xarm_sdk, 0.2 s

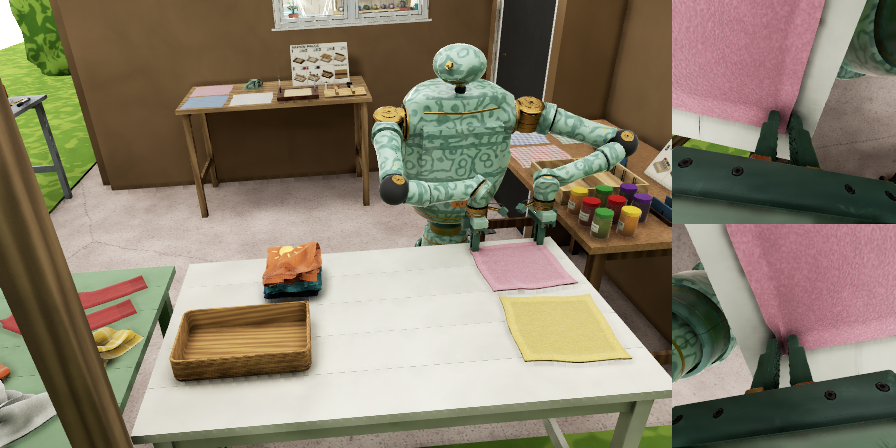R 317 11 816, 5 1 -100, 100 -2 5, 12. L 305 235 815, 6 0 -100, -100 0 -6, 14. Base. Camera 1763 -508 1736, -88 4 -48, 7 100 -5
right.set_servo_cartesian([316.5, 10.7, 815.9, 177.1, -0.6, 89.1])
right.set_gripper_position(89)
left.set_servo_cartesian([304.8, 235.1, 814.6, -176.8, -0.3, -90.1])
left.set_gripper_position(105)
base.move(0.0, 0.0, 0.0)

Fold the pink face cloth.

right.set_servo_cartesian([316.0, 9.6, 813.3, 177.2, -0.6, 89.2])
right.set_gripper_position(48)
left.set_servo_cartesian([304.7, 235.6, 812.2, -177.1, -0.2, -90.1])
left.set_gripper_position(59)
